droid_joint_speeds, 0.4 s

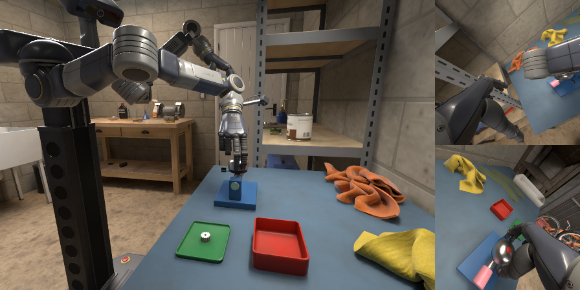R joints 8 100 -108 60 79 -103 128, 585 -141 109, 0 0 -100, 19 -98 0, 62, tips 15 8 125, 24 86 126, 6 85 125, -10 41 66, -21 39 59. L joints -61 94 48 93 -77 -100 -28, 498 79 315, 0 0 -100, -100 0 0, 96, tips 15 12 123, 23 -106 124, 6 -106 125, -10 -40 66, -21 -39 60. Torso joints 548. Base. Camera 638 -707 279, -19 96 -21, 98 19 -1

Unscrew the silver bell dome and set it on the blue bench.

[-0.33, -0.16, 0.02, -0.89, 0.28, -0.43, 0.61, 0.48, 0.003, 0.008, 0.000, 0.002, -0.005, 0.000, -0.001, -0.008, -0.002, 0.000, 0.000, 0.000, 0.000, 0.000, 0.000, 0.00, 0.00, 0.00, 0.00, 0.00, 0.00, 0.00, 0.00, 0.000, 0.000, 0.000, 0.000, 0.000, 0.000, 0.000, 0.000, 0.000, 0.000, 0.000, 0.000, 0.000, 0.000, 0.000, -0.001, 0.000, 0.000, 0.000]
